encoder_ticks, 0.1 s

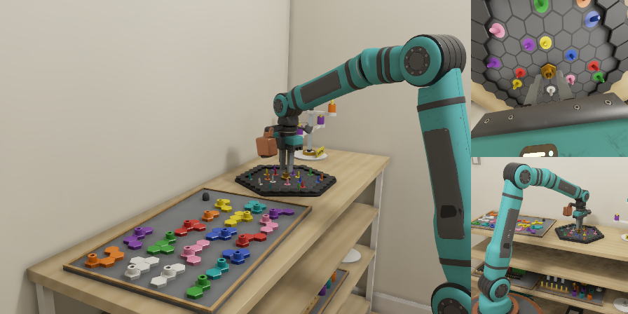R joints 45 12 101 0 67 -94, 551 -498 51, 0 0 -100, -75 67 0, 26. Camera 433 1058 511, 18 -95 -26, -98 -19 0
2565,2190,3192,2050,2807,981,26

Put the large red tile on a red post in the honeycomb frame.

2541,2174,3186,2050,2829,1005,36
